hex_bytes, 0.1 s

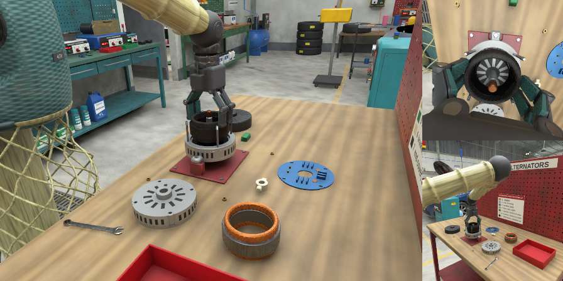R -17 288 756, 0 100 0, 79 0 -61, 98. Camera 424, -2 42 91, 100 4 0

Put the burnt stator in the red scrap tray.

8018008007FF800819452
